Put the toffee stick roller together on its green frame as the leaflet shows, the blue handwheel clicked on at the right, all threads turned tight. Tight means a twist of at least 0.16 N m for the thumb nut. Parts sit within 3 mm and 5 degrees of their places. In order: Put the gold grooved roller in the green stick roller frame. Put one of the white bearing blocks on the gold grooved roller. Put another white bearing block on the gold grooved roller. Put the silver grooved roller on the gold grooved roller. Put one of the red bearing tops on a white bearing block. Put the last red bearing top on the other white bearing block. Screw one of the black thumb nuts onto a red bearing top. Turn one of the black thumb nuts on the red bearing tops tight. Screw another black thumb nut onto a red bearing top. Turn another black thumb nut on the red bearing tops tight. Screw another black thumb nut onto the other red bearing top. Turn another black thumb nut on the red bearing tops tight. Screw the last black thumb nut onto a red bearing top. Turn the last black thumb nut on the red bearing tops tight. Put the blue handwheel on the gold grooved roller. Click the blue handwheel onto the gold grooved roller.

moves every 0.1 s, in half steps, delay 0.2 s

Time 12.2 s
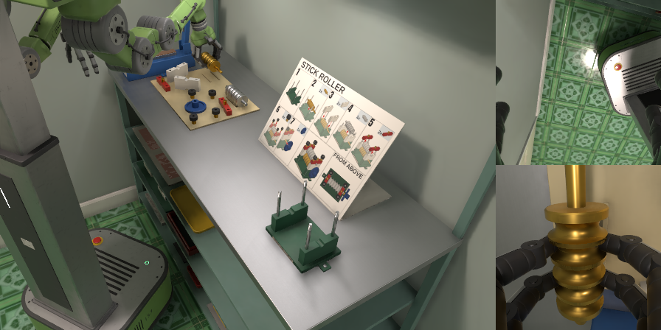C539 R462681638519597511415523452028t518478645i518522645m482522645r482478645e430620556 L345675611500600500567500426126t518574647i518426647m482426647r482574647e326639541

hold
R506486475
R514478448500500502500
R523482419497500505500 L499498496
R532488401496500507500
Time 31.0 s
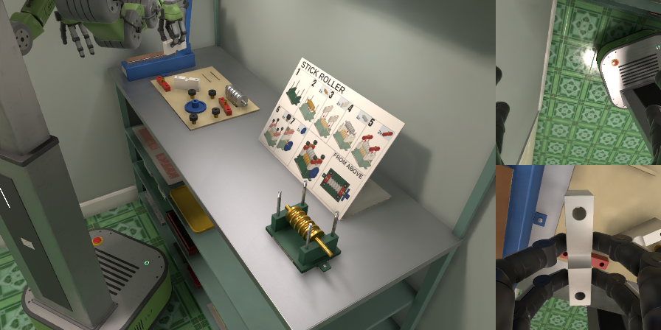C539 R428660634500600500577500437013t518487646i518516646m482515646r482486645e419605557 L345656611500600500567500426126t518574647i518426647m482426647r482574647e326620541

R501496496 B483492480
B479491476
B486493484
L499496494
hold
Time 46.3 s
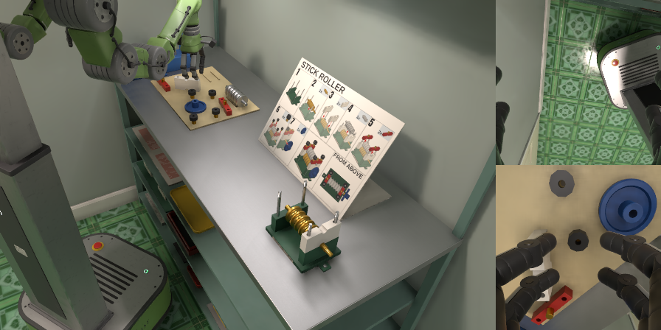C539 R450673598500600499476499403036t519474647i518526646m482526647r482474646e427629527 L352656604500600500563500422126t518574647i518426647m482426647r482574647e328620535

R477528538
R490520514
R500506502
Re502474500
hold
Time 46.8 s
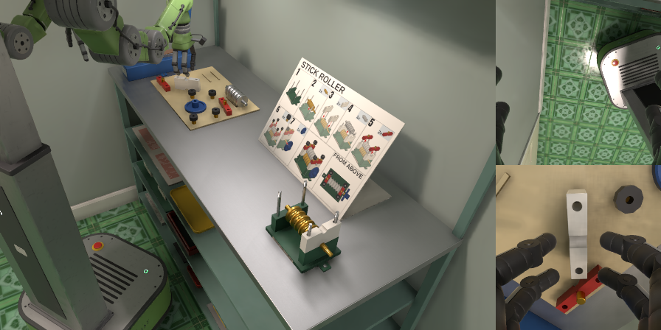C539 R441679612500600499476499403036t519474647i518526646m482526647r482474646e425624538 L351656604500600500563500422126t518574647i518426647m482426647r482574647e328620535

Re501472502
hold
R502500499
R505500497
Re503472503
R503498497
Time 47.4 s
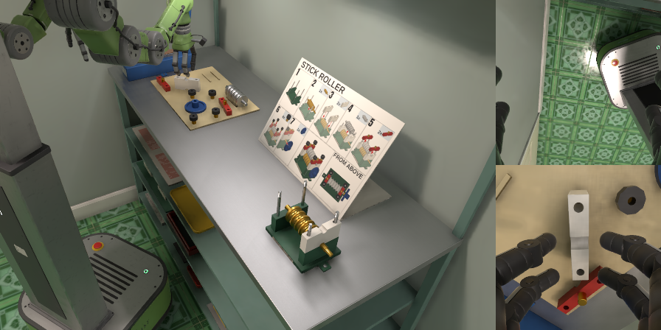C539 R441679612500600500476500403036t519474647i518526646m482526647r482474646e425624537 L351656604500600500563500422126t518574647i518426647m482426647r482574647e328620535

hold
hold
R499516496
R499532494
R499538494
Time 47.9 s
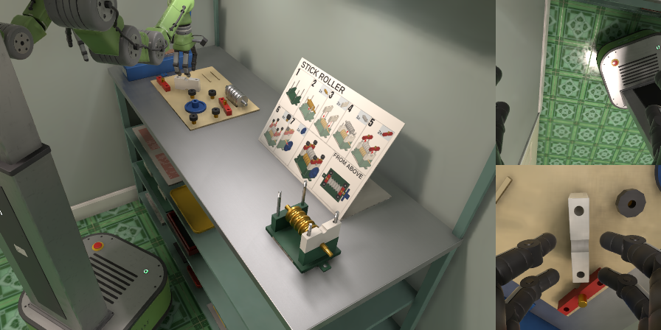C539 R442679612500600500476500403036t519474647i518526646m482526647r482474646e425624537 L352656604500600500563500422126t518574647i518426647m482426647r482574647e328620535

R500532498
R499526498
R499518498
hold
hold
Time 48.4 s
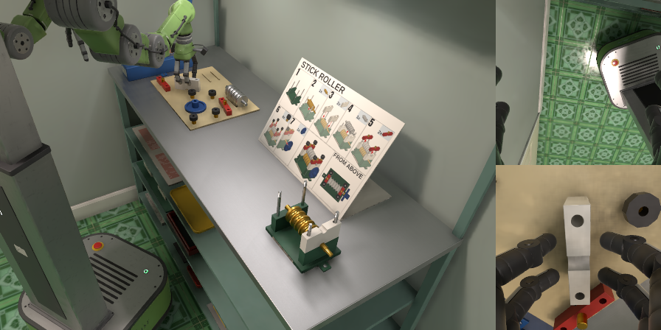C539 R442688612500600500476500403036t519474647i518526646m482526647r482474646e425626537 L352656604500600500563500422126t518574647i518426647m482426647r482574647e328620535

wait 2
Rt500505500i500496500m500495500r500505500
hold
Rt500505500i500496500m500495500
Rt500505500i500496500m500495500r500505500
Rt500505500i500496500m500495500r500505500
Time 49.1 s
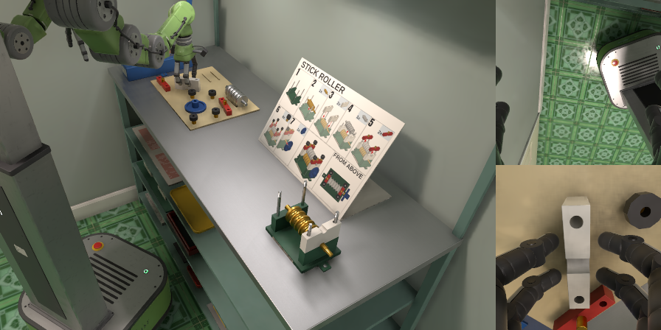C539 R442689612500600500476500403030t519478647i518524646m482523647r482477646e425627536 L352656604500600500563500422126t518574647i518426647m482426647r482574647e328620535

Rt500505500i500496500m500495500
Rt500505500i500496500m500495500r500505500
Rt500501500i500496500m500495500r500505500
Ri500496500m500500499
R501500496t500507497i500492497m500490496r500508497
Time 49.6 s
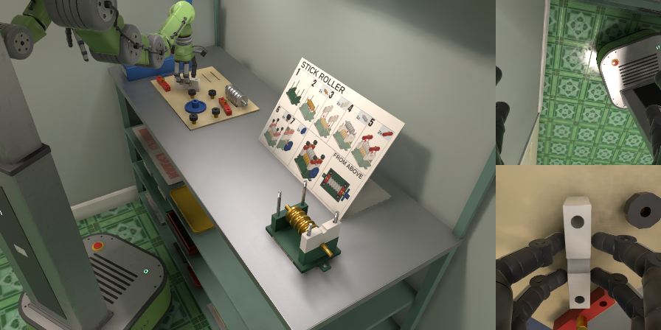C539 R442689612500600500476500403019t519484647i518519646m482517647r482483646e425627536 L352656604500600500563500422126t518574647i518426647m482426647r482574647e328620535

Rt500522490i500474487m500471485r500527486
Rt500533481i500459474m500457472r500542472
R500494498t500535478i500455468m500453466r500546466
R500488498r500545467
R500478498
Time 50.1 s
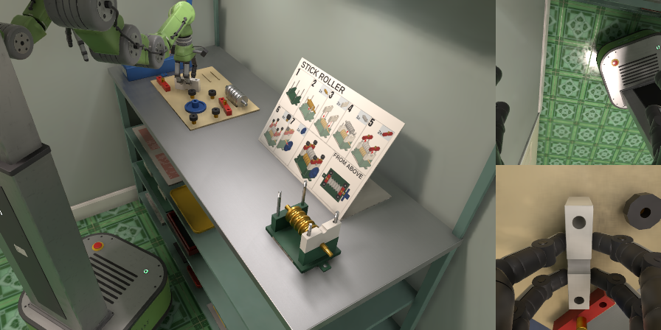C539 R442689612500600500476500403014t519486646i518516646m482515646r482485646e425627536 L352656604500600500563500422126t518574647i518426647m482426647r482574647e328620535

R499468498r500544468
R499460498
R500454498
R500464498
R499480498
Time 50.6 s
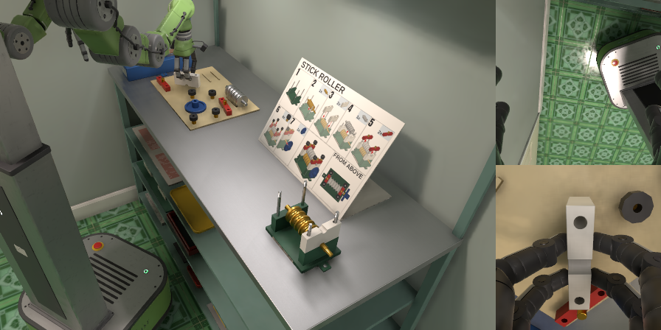C539 R442683612500600500475500403013t519487646i518516645m482515646r482486646e425626536 L352656604500600500563500422126t518574647i518426647m482426647r482574647e328620535

hold
hold
hold
R515484481500504500500
R530470460500512500500
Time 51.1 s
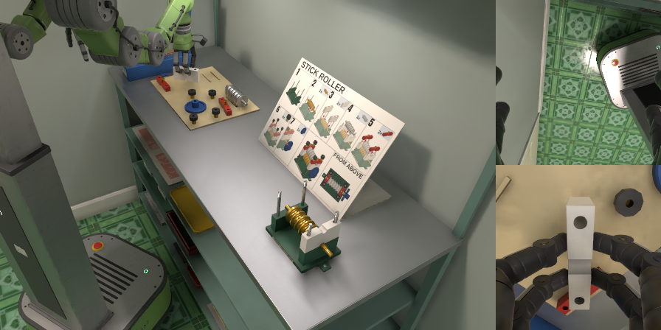C539 R442679612500600500476500403013t519487646i518516645m482515646r482486646e425624537 L352656604500600500563500422126t518574647i518426647m482426647r482574647e328620535

R547466439500522500500
R559468424498530500500
R567470417498536500500
R569472416498538500500
R570474414498538501500
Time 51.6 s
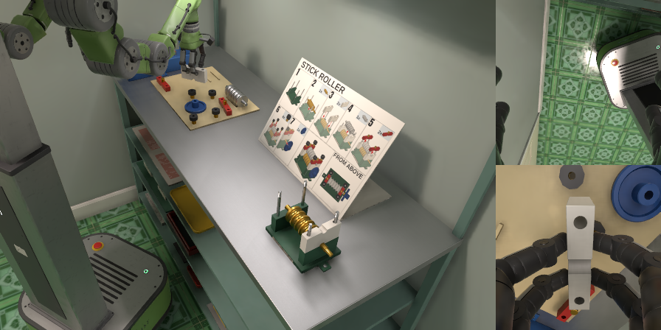C539 R453672598500600501459501409013t519487646i518516645m482515646r482486646e428628529 L352656604500600500563500422126t518574647i518426647m482426647r482574647e328620535

R570474414498538501500
R568474413498538500500
R568472413498538500500
R568472413498538500500
R570474414498538501500
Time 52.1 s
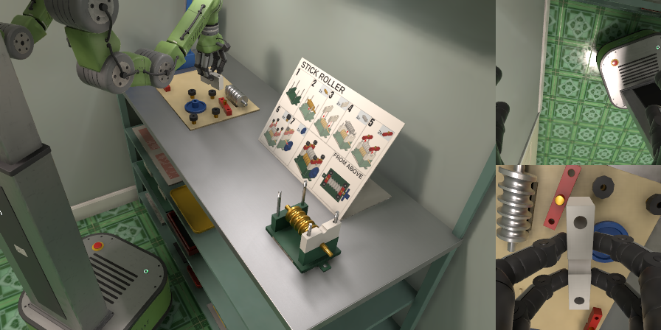C539 R471665576500600501430500429013t519487646i518516645m482515646r482486646e433630515 L352656604500600500563500422126t518574647i518426647m482426647r482574647e328620535

R570474414498538501500
R568474413498538500500
R568474413498538500500
R568472413498540500500
R568472413498540500500
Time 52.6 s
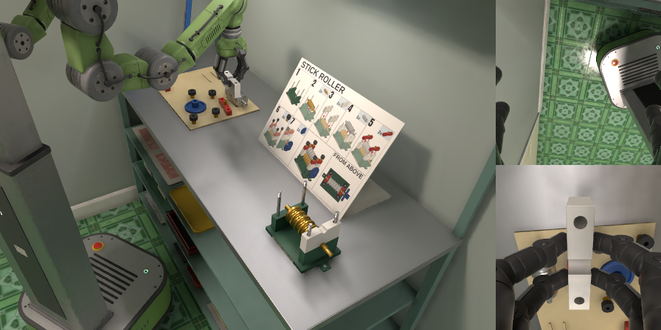C539 R489658553499600501410500457013t519487646i518516645m482515646r482486646e438624503 L352656604500600500563500422126t518574647i518426647m482426647r482574647e328620535

R566474413498538500500
R564474410498538500500t500532480i500455468
R562474410498538500500
R557476409498536500500
R549478405498536500500
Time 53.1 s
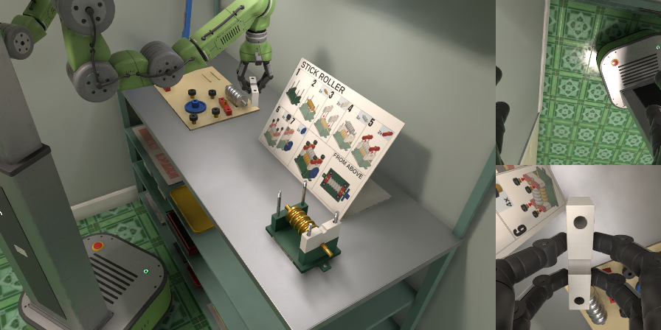C539 R507652530499600500400499492013t519487646i518516645m482515646r482486646e444617495 L352656604500600500563500422126t518574647i518426647m482426647r482574647e329620535

R542482399500538498500
R537486398500538498500
R529488396498538500500
R521490392498538500500
R515492393498536500500
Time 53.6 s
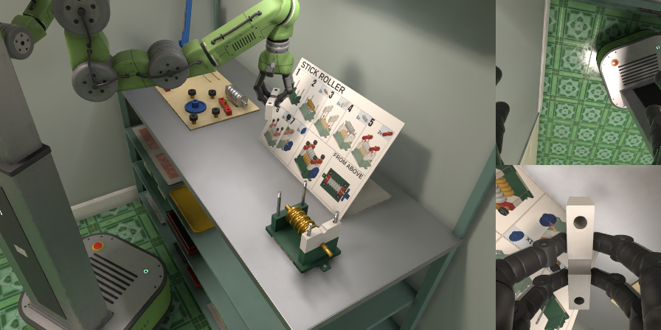C539 R520648504499600501404499527013t519487646i518516645m482515646r482486646e450613486 L352656603500600500563500422126t518574647i518426647m482426647r482574647e329620535

R509496391498536500500
R507496391500538500500
R506498388500538500500
R505498390498536500500e505486462 Le500502500
R505498392498536500500e509486461
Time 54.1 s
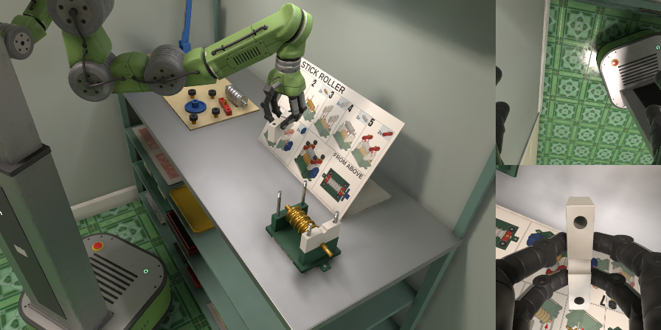C539 R523646474499600502419498559013t519487646i518516645m482515646r482486646e452611475 L352656603500600500563500422126t518574647i518426647m482426647r482574647e329620535

R507498393499536498500e512488460 Le500502500
R506500399498534500500
R503502417498526500500
R502506441498518500500
R499502469
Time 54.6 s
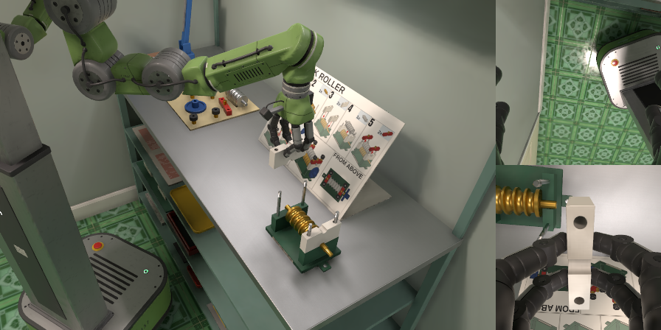C539 R526647446499600501442498581013t519487646i518516645m482515646r482486646e455608464 L352656603500600500563500422126t518574647i518426647m482426647r482574647e329620535

hold
R496496499500500498500
hold
R498498500
R499500498
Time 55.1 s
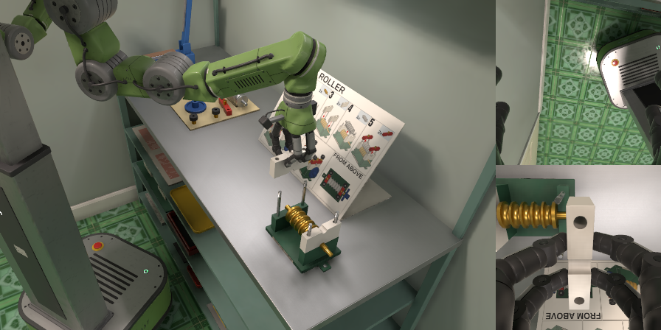C539 R526648440500600501447499585013t519487646i518516645m482515646r482486646e456609461 L352656604500600500563500422126t518574647i518426647m482426647r482574647e329620535

R506508485
R510516474
R511520472
R507522479
R501522488499500498500
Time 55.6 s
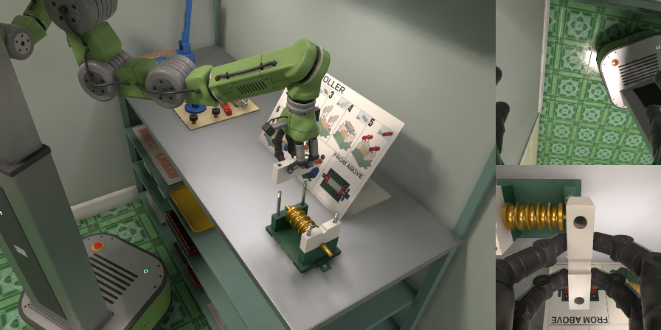C539 R528651437499600502447498585013t519487646i518516645m482515646r482486646e458610459 L352656603500600500563500422126t518574647i518426647m482426647r482574647e329620535

R497522495
R496522499
R496522499
R498522500
R498522500
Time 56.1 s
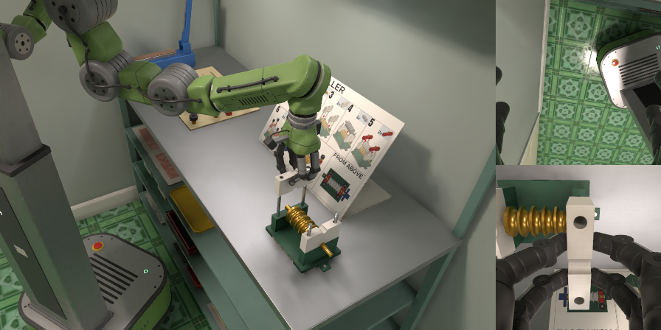C539 R529658435500600501446499584013t519487646i518516645m482515646r482486646e458614458 L352656603500600500563500422126t518574647i518426647m482426647r482574647e329620535

R498512500t499532480i501455467m501454467
hold
hold
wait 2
R496496501
R494496501
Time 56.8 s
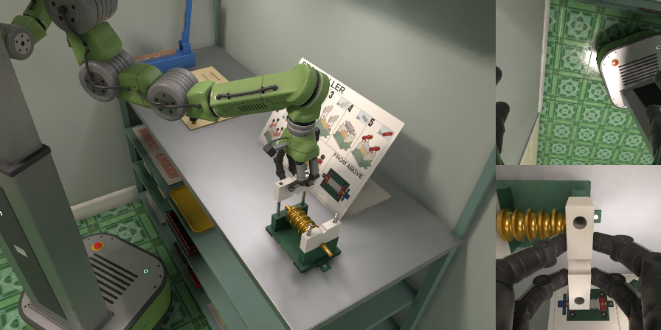C539 R529662435500600501447499584013t518487646i518516645m482515646r482486646e458618458 L352656603500600500563500422126t518574647i518426647m482426647r482574647e329620535

hold
hold
hold
R496518499
R496540499
R498552501
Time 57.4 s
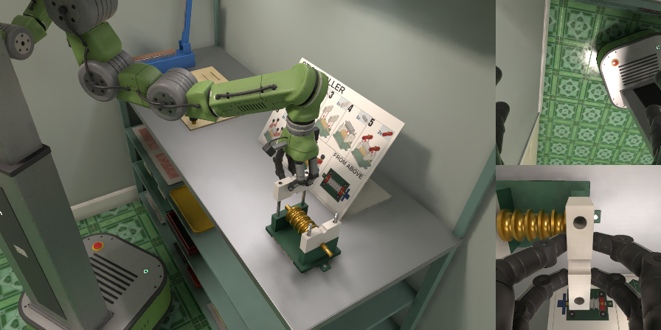C539 R528661435500600501447499585013t518487646i518516645m482515646r482486646e457618459 L352656603500600500563500422126t518574647i518426647m482426647r482574647e329620535

R498554501
R498546500
R496530499
R496514501
hold
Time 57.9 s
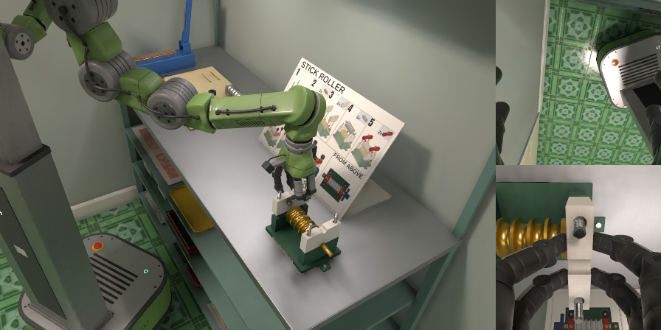C539 R528674435500600501447499585013t518487646i518516645m482515646r482486646e457624459 L352656603500600500563500422126t518574647i518426647m482426647r482574647e329620535

hold
Rt500515492i500471484m500471484r500528484
Rt500481499i500511499m500510499r500490499
Rt500484498i500509499m500508498r500492498
Rt500484498i500510499m500508498r500492498
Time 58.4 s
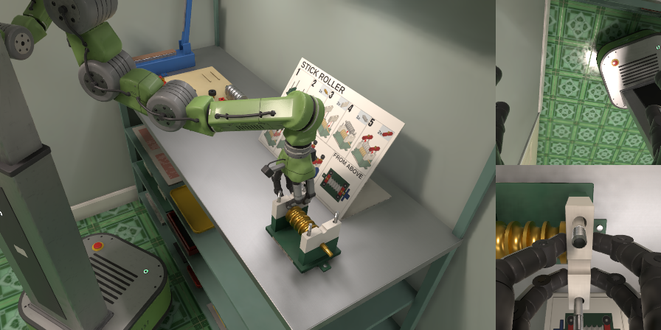C539 R528676435500600501447499585014t518486646i518516645m482515646r482485646e456626459 L352656603500600500563500422126t518574647i518426647m482426647r482574647e329620535

Rt500493500i500511500m500512500r500488499
Rt500501502i500505502m500507502r500493502
Rt500504503i500502503m500504503r500497503
Rt500505502i500498502m500500502
Rm500498501r500502501
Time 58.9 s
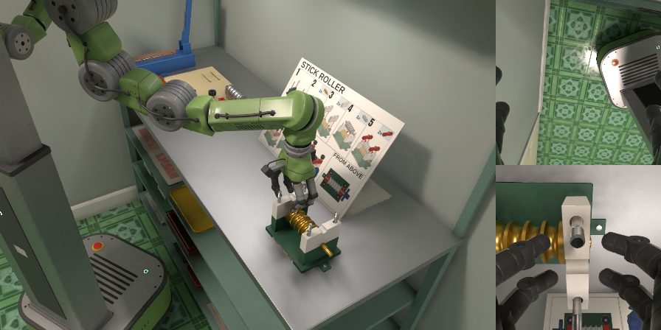C539 R528676435500600501446499584042t518470645i518528645m482528645r482472645e456626459 L352656603500600500563500422126t518574647i518426647m482426647r482574647e329620535

hold
hold
hold
R498470500500498500500t500494500i500506500m500506500r500495500
R498440501500496500500
R495416513500488500500
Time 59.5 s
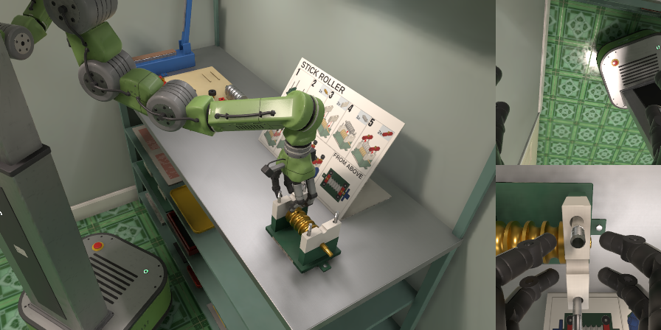C539 R528676435500600501446499584036t518474647i518526646m482526647r482473646e456626459 L352656603500600500563500422126t518574647i518426647m482426647r482574647e329620535

R488408532501480502500
R481422561501474502500
R475446587503472503500
R472474602503470505500
R473494607501470504500
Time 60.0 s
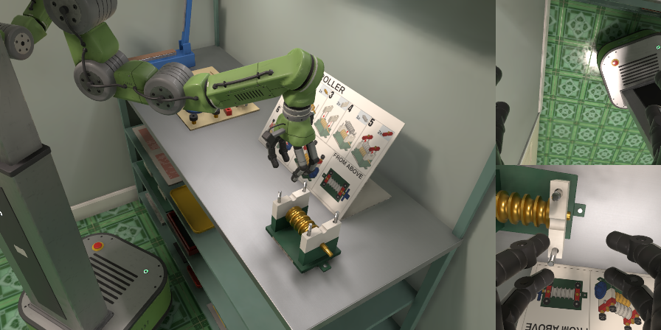C539 R526656444500600501434499575048t518468647i518532646m482532647r482468646e455616462 L352656603500600500563500422126t518574647i518426647m482426647r482574647e329620535

R472508609501470502500
R470514608503470503500
R470516608503470503500
R470516608503470503500
R470514608501472502500
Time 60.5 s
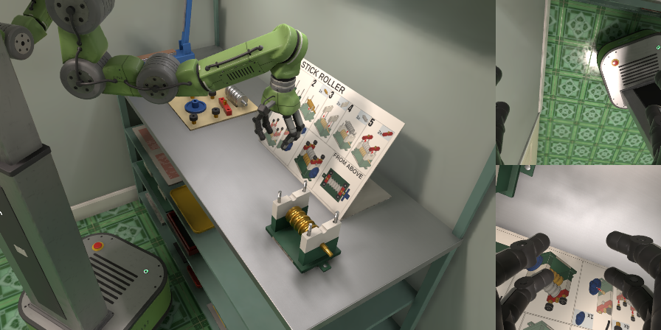C539 R519656473497600502416497554048t518468647i518532646m482532647r482468646e448615473 L352656604500600500563500422126t518574647i518426647m482426647r482574647e329620535

R471514606501472504500
R471514606503472503500
R471514606503470503500
R471514606501470502500
R471514606501472502500
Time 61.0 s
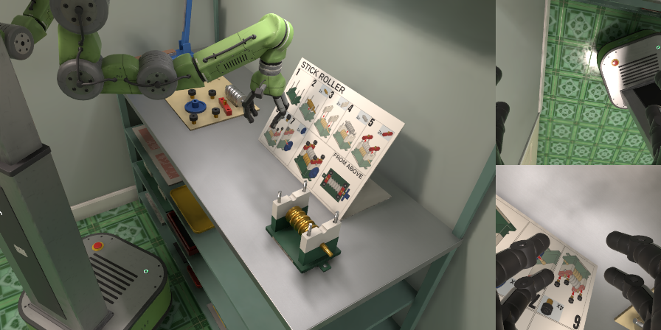C539 R512660502494600501405494530048t518468647i518532646m482532647r482468646e444618482 L352656604500600500563500422126t518574647i518426647m482426647r482574647e329620535

R473514607501472502500
R473514607501472502500
R471514604504472501500
R471514606504470501500
R471512606501470502500
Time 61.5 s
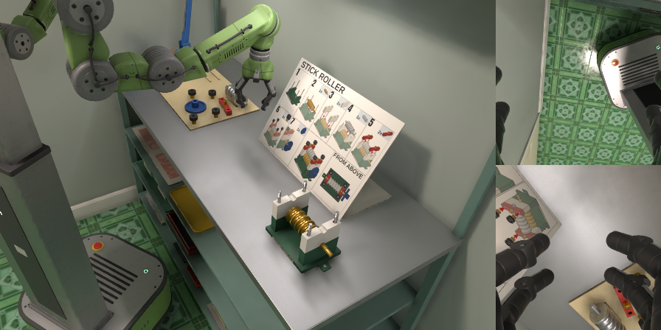C539 R505664531491600499400492503048t518468647i518532646m482532647r482468646e445619493 L352656604500600500563500422126t518574647i518426647m482426647r482574647e329620535

R473512607501472502500
R473514607502472500500
R473514605502472500500
R473514605502472500500
R473516605502472500500
